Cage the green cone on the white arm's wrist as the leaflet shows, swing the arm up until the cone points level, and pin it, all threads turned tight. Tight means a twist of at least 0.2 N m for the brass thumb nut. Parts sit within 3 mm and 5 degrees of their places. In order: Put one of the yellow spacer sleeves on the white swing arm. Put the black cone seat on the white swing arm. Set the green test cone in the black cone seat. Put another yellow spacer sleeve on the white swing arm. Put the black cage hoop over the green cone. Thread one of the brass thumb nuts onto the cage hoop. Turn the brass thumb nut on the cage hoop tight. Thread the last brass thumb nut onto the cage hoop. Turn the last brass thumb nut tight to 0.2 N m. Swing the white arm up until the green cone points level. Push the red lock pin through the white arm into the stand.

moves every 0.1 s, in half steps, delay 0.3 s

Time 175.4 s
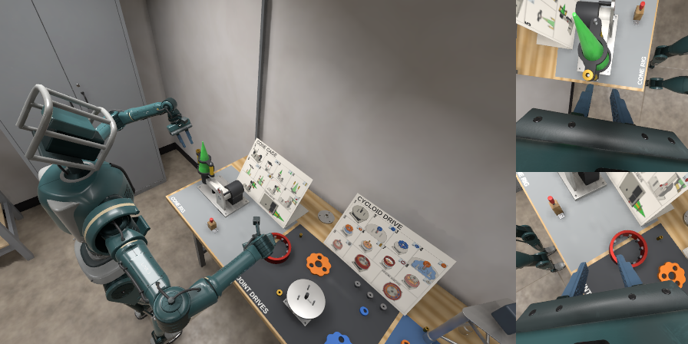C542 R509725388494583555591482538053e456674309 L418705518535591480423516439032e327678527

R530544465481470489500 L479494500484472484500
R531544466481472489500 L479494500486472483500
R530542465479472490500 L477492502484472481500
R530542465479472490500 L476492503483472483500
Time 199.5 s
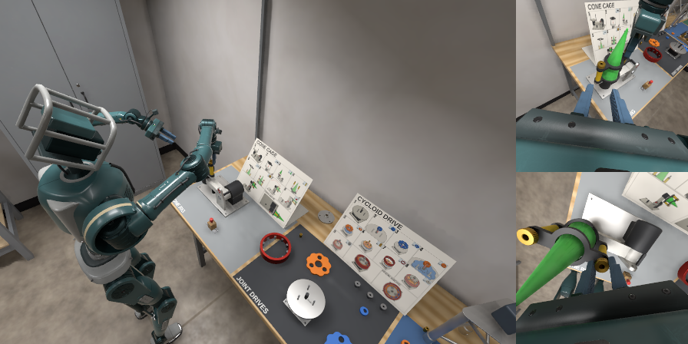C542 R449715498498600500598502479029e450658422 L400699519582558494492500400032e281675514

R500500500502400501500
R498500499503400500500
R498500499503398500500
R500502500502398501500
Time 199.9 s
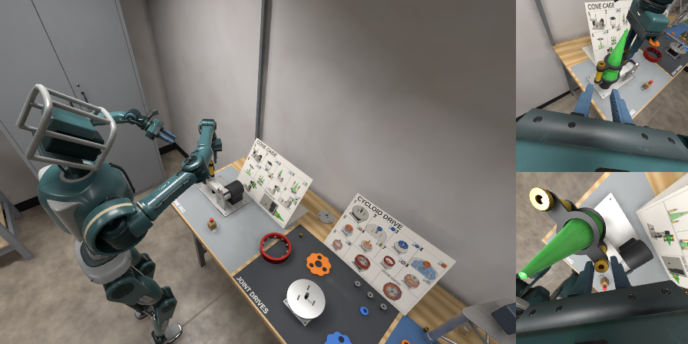C542 R449715498498600500593502536031e450659422 L400699519581558494492500400032e281675514

R500500500502398501500
R500500500503398500500
R500500500503412500486
R500500500500484500500e497494500
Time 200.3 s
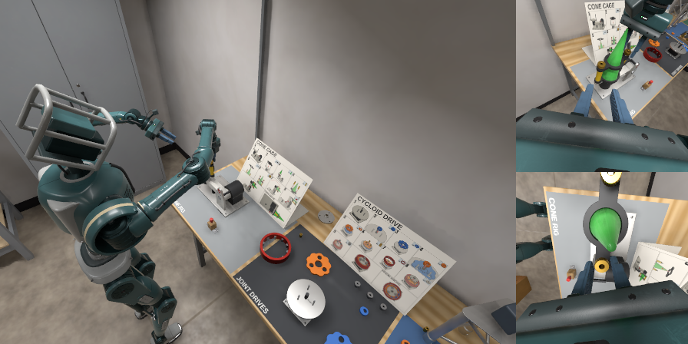C542 R449715498497600500542501591031e451660422 L400699519581558494492500400032e281675514

R500500500497560500500
R500500500497594500500
R500500500497598500500
R500500500497598500500
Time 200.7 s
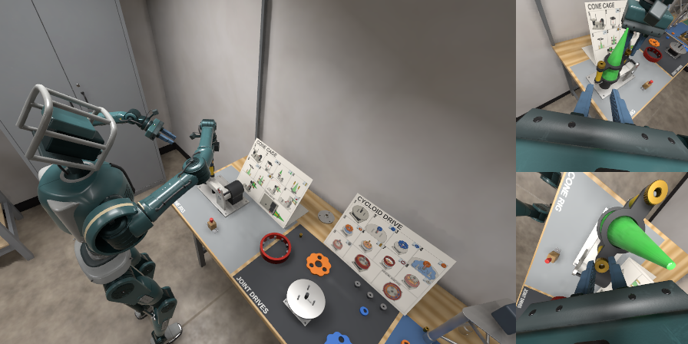C542 R449715498498600500510500599024e451661422 L400699519581558494492500400032e281675514

R500500500497598500490
R500500500497600500500
R500500500497600500500
R502500501497600500500
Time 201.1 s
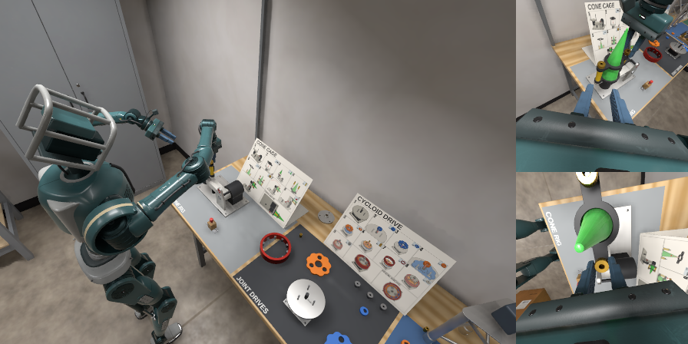C542 R449715497498600501575501566024e450659422 L400699519582558494492500400032e281675514

R502500501497594500510
R502500501497562500507
R502500501498518499500
R500500500500464500500
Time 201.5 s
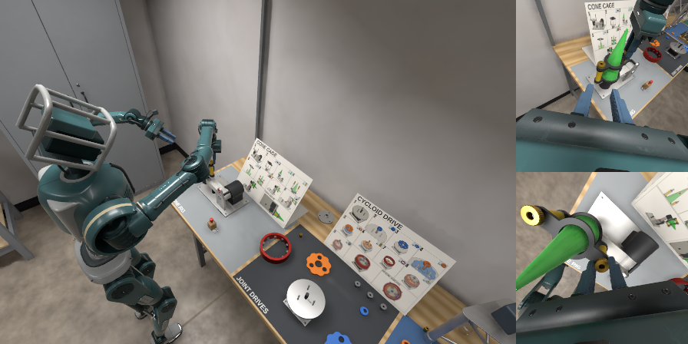C542 R449715497498600501600502497024e450658422 L400699519582558494492500400032e281675514

R498500499502420501500
R500500500502402501500
R500500500503400500500
R500500500503400500500
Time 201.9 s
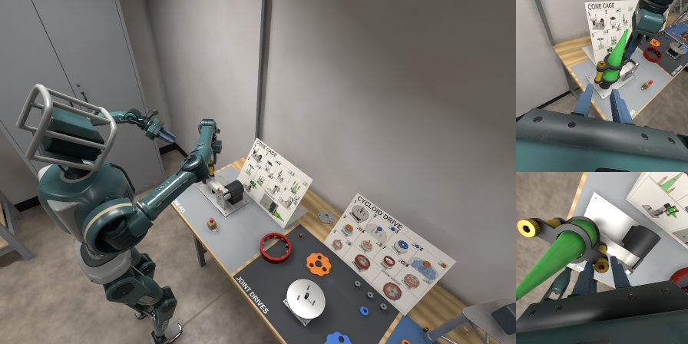C542 R449715498498600500600502499031e450658422 L400699519582558494492500400032e281675514

R500500500502400501500e500502497
R500500500502400501500
R500500500503398500500
R500502500503398500500
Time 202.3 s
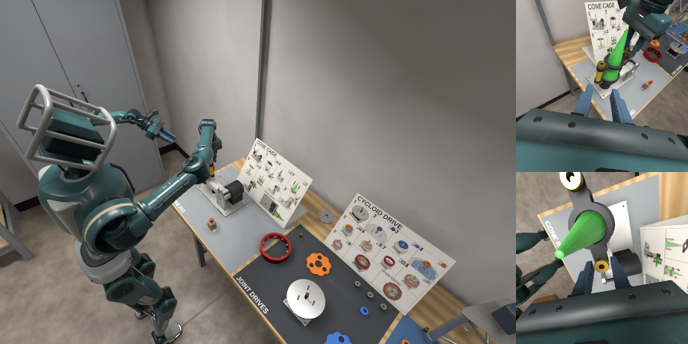C542 R449715498498600500573501569031e450660422 L400699519582558494492500400032e281675514

R500500500502412501486
R500500500500482500500
R500500500498558499500
R500500500497594500500
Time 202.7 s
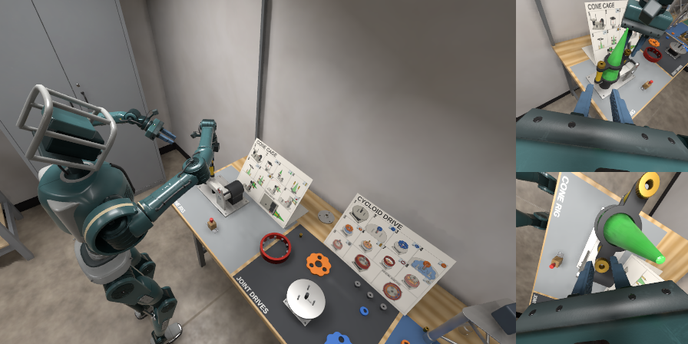C542 R449715498498600500506500600031e451661422 L400699519581558494492500400032e281675514

R500500500497600500500
R500500500498600499500
R500500500498600499490
R500500500497600500500e496490502
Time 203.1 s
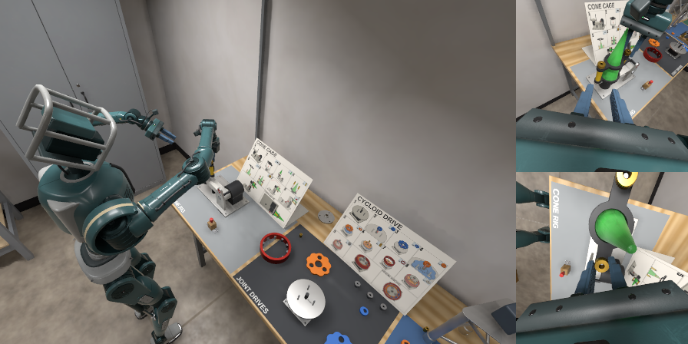C542 R449715497497600500545501589024e451660422 L400699519582558494492500400032e281675514

R500500500497600500500
R502500501497600500500
R502500501497592500500
R502500501500558500500
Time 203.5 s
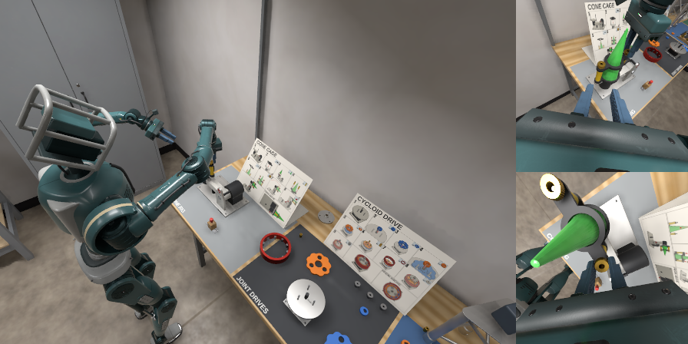C542 R449715497498600501590501543024e450659422 L400699519582558494492500400032e281675514

R502500501500522500500
hold
hold
R502498501500502500510
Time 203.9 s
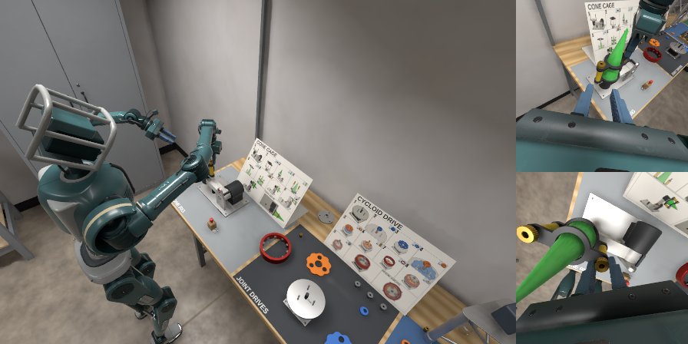C542 R449715497498600500598502482024e450658422 L400699519582558494492500400032e281675514

R502498501500498500507
R502500501502460501500
R500502500502420501500
R500500500503402500500
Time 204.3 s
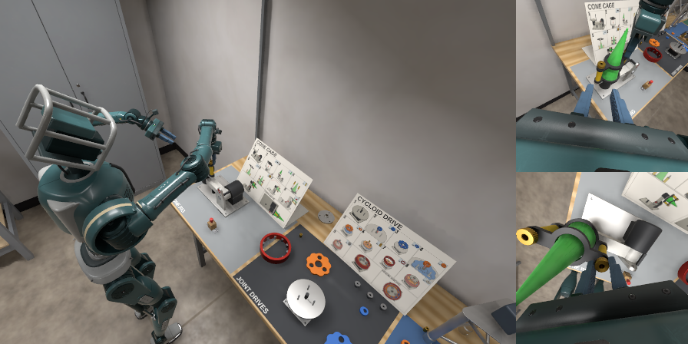C542 R449715497498600500598502479029e450658422 L400699519581558494492500400032e281675514

R500500500503400500500
R501500498500400500500
R500500500500398500500
R499500502503398500500
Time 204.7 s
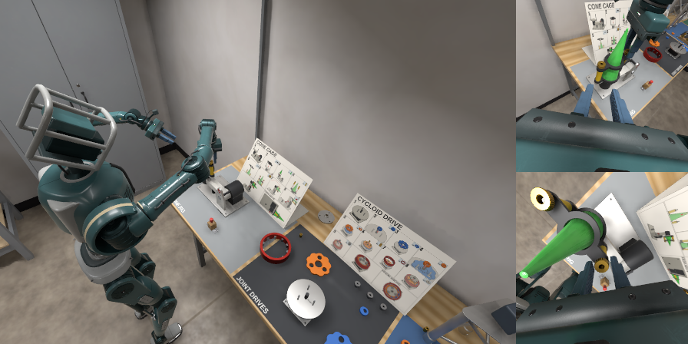C542 R449715498498600501593502536031e450659422 L400699519581558494492500400032e281675514

R500500500503400500500
R501500498502398501500
R500500500502412501486
R499500502500482500500e497494500
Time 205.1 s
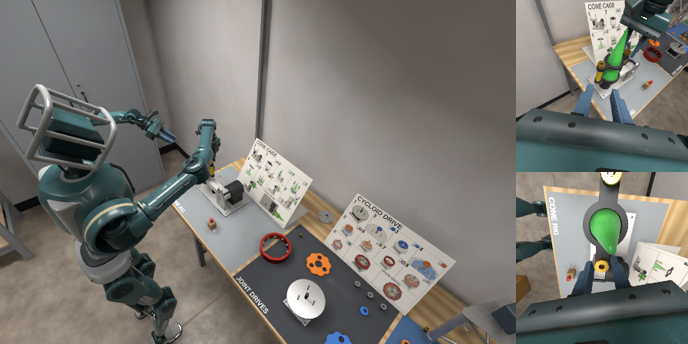C542 R449715498498600500541500591031e450660422 L400699519582558494492500400032e281675514

R500502500498560499500
R500500500497594500500
R500500500497598500500
R500500500498600499500
